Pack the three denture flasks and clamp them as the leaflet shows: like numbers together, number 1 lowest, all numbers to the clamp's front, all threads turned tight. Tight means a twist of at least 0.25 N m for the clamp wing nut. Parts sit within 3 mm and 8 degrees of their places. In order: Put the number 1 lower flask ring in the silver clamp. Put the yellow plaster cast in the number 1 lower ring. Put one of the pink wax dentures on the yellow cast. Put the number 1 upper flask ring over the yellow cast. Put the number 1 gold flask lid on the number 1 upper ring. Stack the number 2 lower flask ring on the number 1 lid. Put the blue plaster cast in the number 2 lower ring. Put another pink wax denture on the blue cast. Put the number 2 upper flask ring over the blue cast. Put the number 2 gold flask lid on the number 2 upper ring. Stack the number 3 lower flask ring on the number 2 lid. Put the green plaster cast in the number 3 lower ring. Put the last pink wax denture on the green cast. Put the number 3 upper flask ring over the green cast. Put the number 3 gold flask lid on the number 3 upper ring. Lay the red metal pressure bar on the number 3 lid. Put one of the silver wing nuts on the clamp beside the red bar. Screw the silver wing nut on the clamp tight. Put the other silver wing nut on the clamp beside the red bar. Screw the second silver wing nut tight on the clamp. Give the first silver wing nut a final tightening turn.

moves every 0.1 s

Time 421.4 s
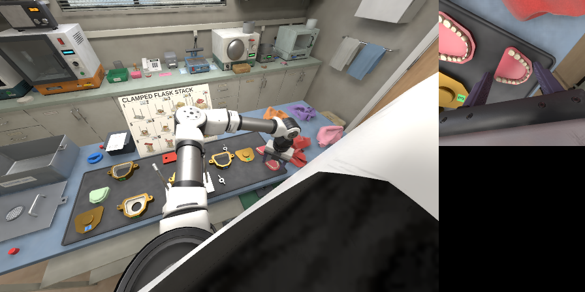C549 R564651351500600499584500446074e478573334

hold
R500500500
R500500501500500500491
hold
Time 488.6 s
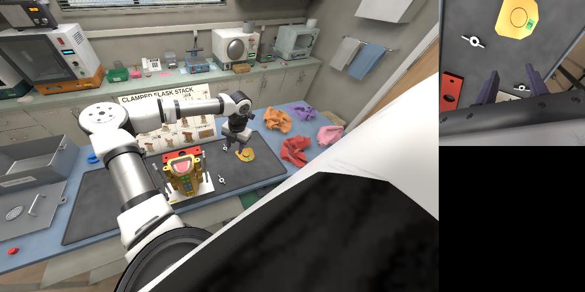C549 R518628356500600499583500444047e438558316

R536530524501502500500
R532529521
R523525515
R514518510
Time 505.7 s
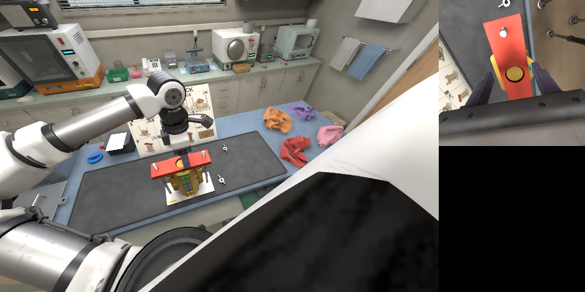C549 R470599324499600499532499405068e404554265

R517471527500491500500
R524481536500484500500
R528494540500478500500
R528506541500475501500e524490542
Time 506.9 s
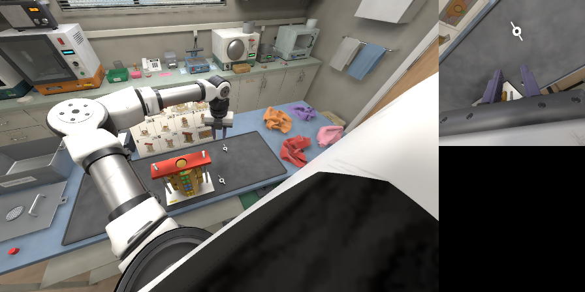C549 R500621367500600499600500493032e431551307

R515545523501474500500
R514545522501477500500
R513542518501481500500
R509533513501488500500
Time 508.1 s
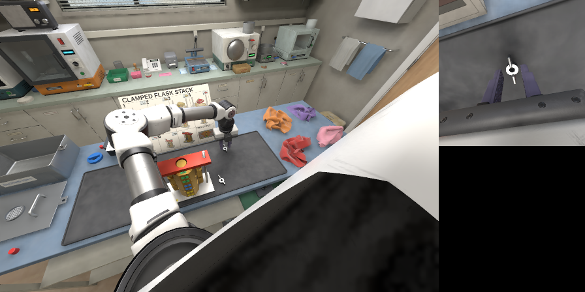C549 R507648377500600500596500528032e441565319

R500516500
R500509500
hold
hold
R500500500500500500478
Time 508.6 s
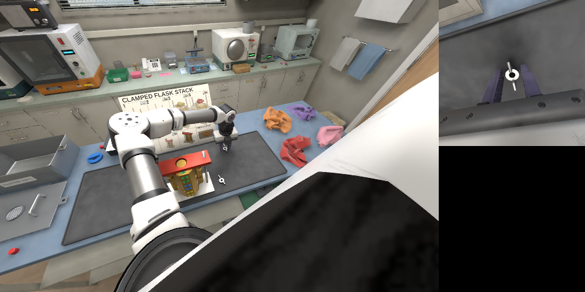C549 R507652377500600500596500528032e441568320

hold
hold
hold
hold
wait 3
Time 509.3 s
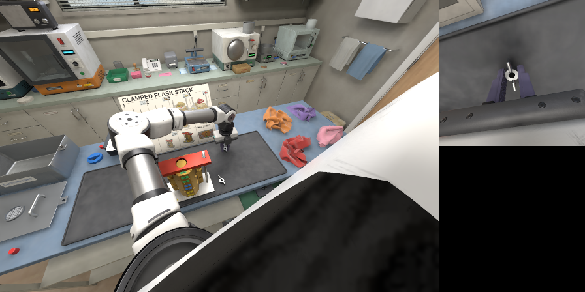C549 R507652377500600500596500528021e441568320

R499487498
R498474494
R495462488
R492456484
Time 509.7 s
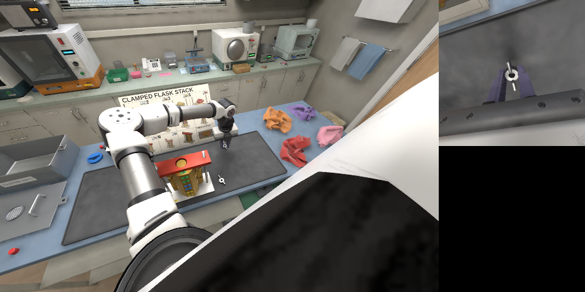C549 R505642374500600500596500528021e438561317

R492453481
R491453479
R491453478e486478479
R491454477e483492481
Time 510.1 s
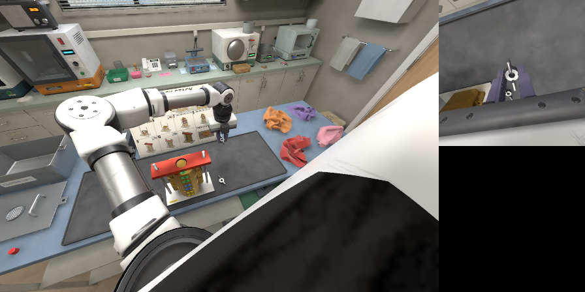C549 R502621365500600501596500528021e432550308

R490455476e484495482
R489456475e483499482
R488458472e484496480
R486462468e484490475
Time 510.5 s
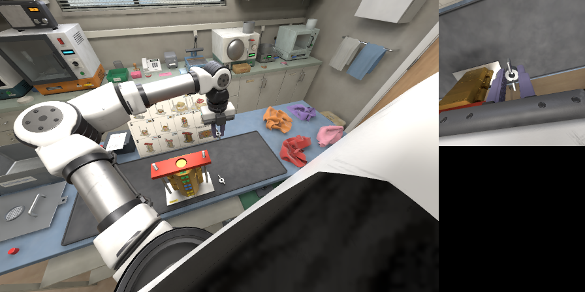C549 R497602354500600501596500528021e424548299

R484470462e482488469
R483479457e480493466
R482489455
R482497456
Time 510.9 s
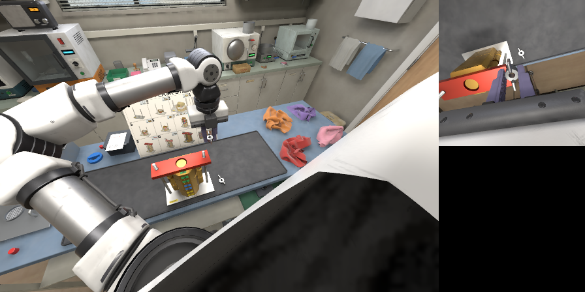C549 R490592336500600501596500528021e416545285

R485502464
R489503475
R495502487
hold
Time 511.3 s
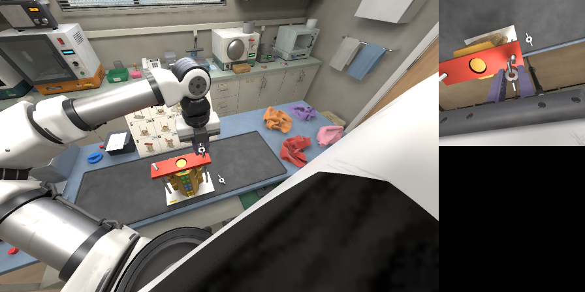C549 R485593324500600500596500528021e410546274

R500500500
hold
hold
R500501502
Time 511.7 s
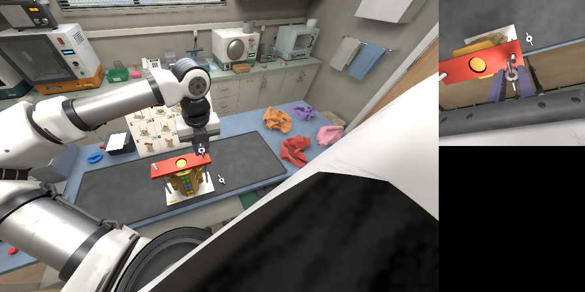C549 R485593324500600500596500528021e410546274

R501502504
R501502505
R501502505
R501502505501500501500
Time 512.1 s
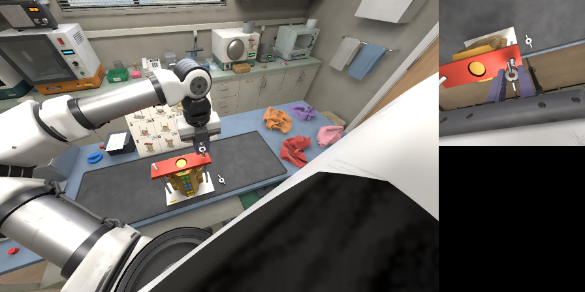C549 R485594326500600500596500528021e411546276

R501502505
R501503503
R500504502
R500505501
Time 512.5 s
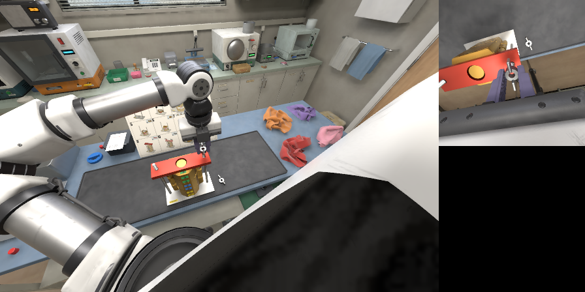C549 R485595328499600501596500528021e411546277

R500505500
R500505500
R500505500
R500505500
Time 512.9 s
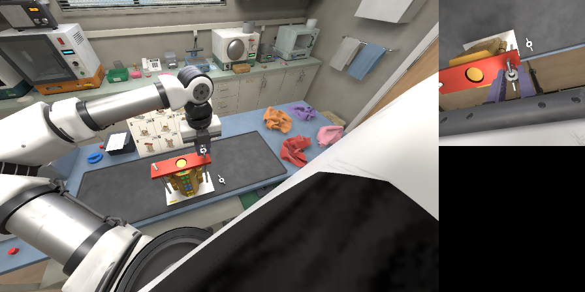C549 R485598328499600501596501528021e411547277

R500504500
R500505500
R500505500
R500505500
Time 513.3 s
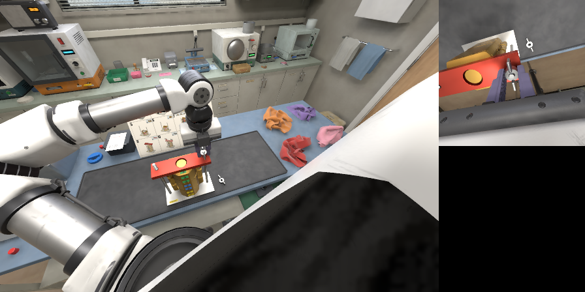C549 R485600328499600501596500528021e411548277

R500505500
R500505500
R500504500
R500500500
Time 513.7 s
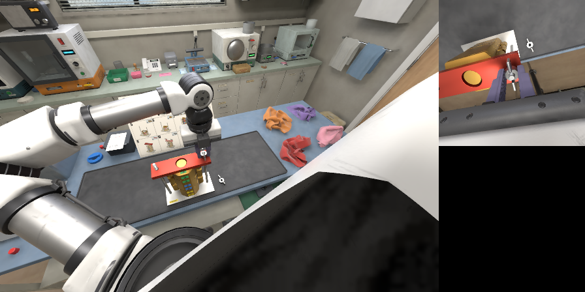C549 R485601328499600501596500528021e411548278

hold
hold
hold
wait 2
R500500501500523500500
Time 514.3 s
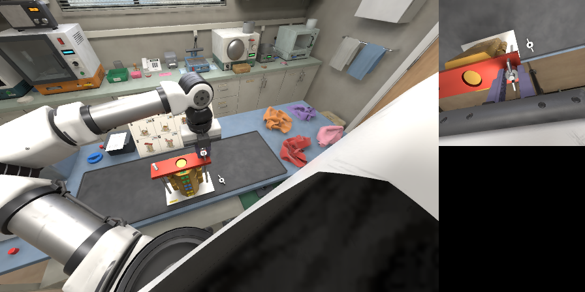C549 R485601328499600501596500528021e411548277

R500500501500542500540
R500500501500531500540
R500500500500511500540
R500500500500502500540
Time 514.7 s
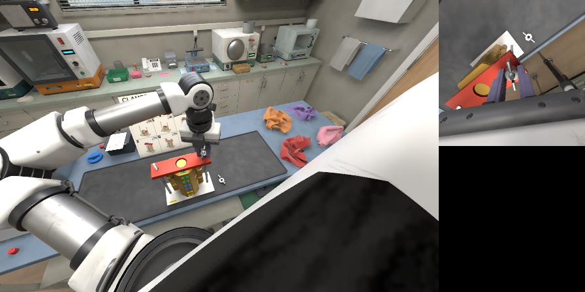C549 R485601328499600501599501487021e410554280

R500500501500500500540
R500500501500499500529
R500500500
R500500499500500500500
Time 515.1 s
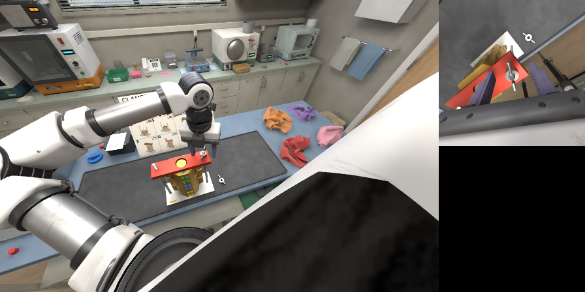C549 R485601328499600501599501487062e410554280

R498500498
R489499488
R478498480
R471499485500499500500
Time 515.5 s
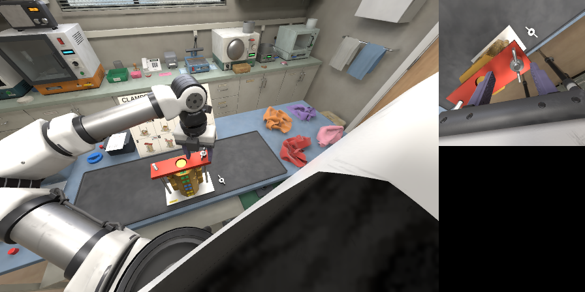C549 R482601324499600501599501487062e406555273

R469500498
R477500514500499500500
R486500525500499500500
R498500530e506502522
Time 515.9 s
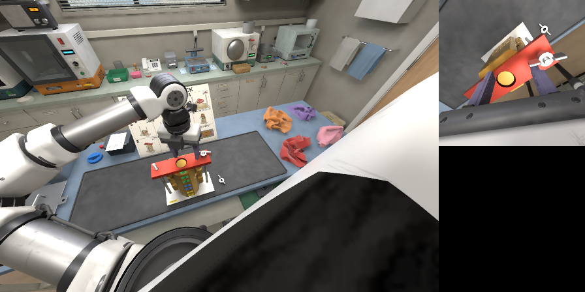C549 R471600328500600501599500488063e404558268

R508501529500499500500
R520501519
R529500505500499500500
R526500489
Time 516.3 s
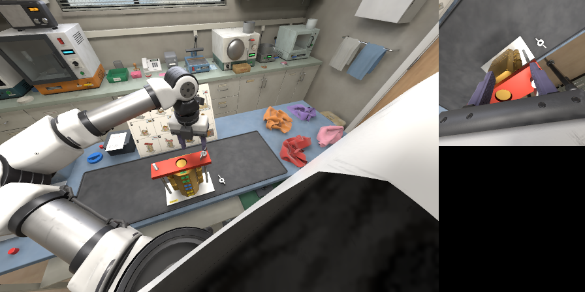C549 R478601335500600500599500489062e409556279

R517500476500499500500
R505500470
R495500470500499500500
R482500478
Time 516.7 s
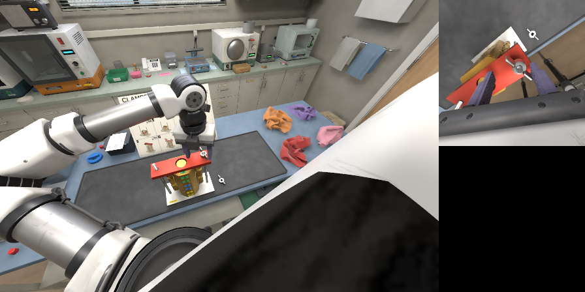C549 R481601324499600501600501491063e407555274

R472501491
R473501508500499499500
R480500521
R492500528e504503516
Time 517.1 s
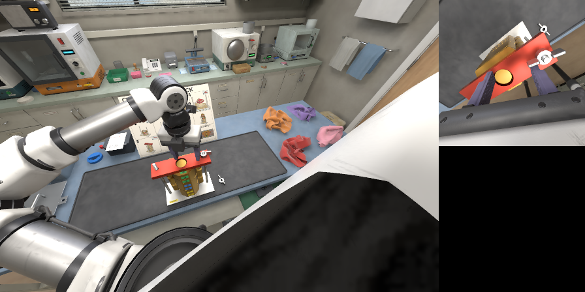C549 R471601326500600501600500492063e404558267

R503500529500499501500e508500526
R516500523e511494528
R526501512500499500500e512492526
R528501495e508494516
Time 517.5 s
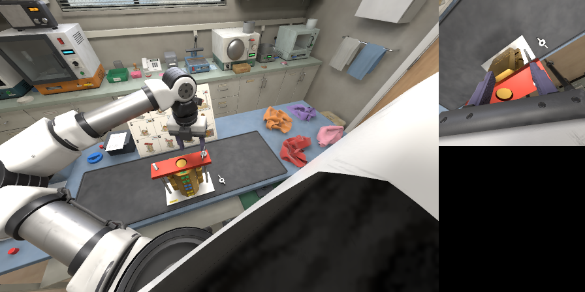C549 R476601335499600500600501493062e408557278

R523500481500499500500
R512500473500499500500
R500500471
R486500475500499499500
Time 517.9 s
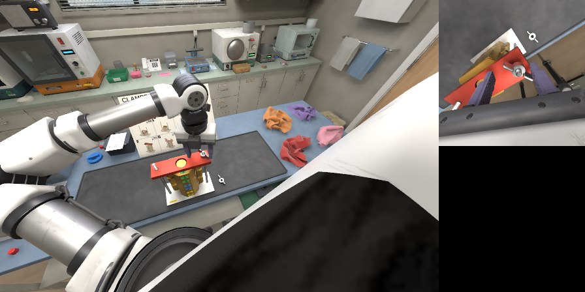C549 R482601325499600501600501494062e407555275

R475500485
R471501501500499500500
R475500515
R485500525
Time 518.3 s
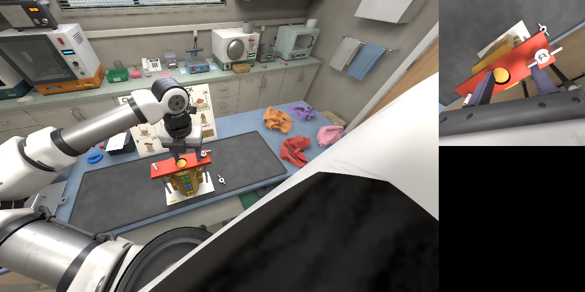C549 R471601325500600501600500496063e404558266

R498501529500499500500
R512501526
R523500517500499501500e511497530
R527500502e510495523
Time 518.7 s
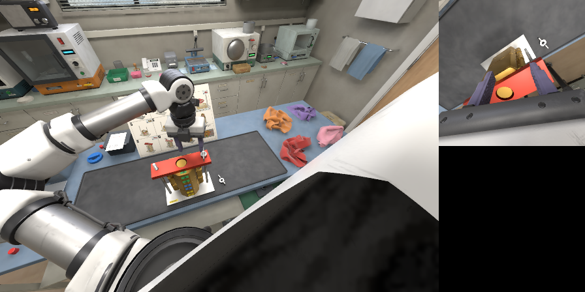C549 R475601334499600500600501497062e407557277

R526500488500499500500
R517500477
R505500471500499499500
R490500472500499499500
